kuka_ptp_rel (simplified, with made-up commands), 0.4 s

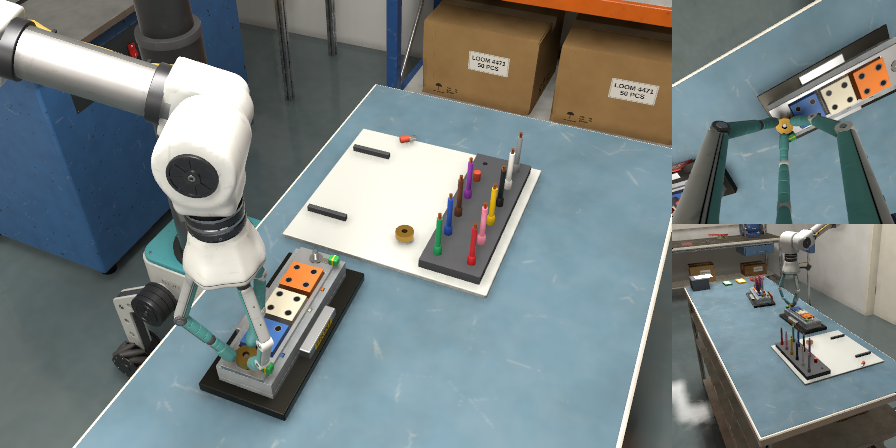R joints 47 69 -69 90 74 -70 -14, 497 -528 75, 0 0 -100, 82 57 0, 21, tips 0 -16 199, 15 8 199, -14 8 198. Torso joints 511. Base. Camera 868 -935 754, -37 64 -67, 89 46 -5

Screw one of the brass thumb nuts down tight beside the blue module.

PTP_REL {A1 -1.11, A2 -0.57, A3 1.80, A4 -0.49, A5 -0.41, A6 -0.94, A7 47.67}
GRIP(0.5)
SET_torso({t1 -0.8})
